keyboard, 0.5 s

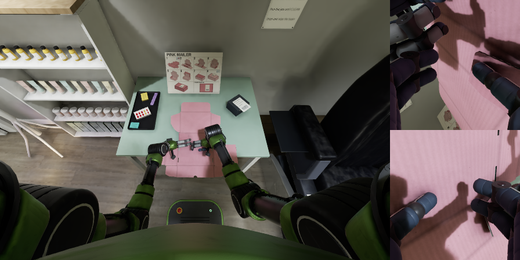R 12 901 383, -61 79 2, -79 -61 2, 38, tips 0 -29 146, 12 28 147, -12 24 146. L -50 876 421, 82 41 41, -56 74 38, 38, tips 0 28 146, 12 -26 146, -12 -28 146. Base. Head 0 60. Camera 936, 0 87 50, 100 0 0

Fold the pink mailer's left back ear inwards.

R> z31 thumb 0 -1 -1 middle 0 1 0 L> a56 r24 s10 e14 z2 index 0 -1 0
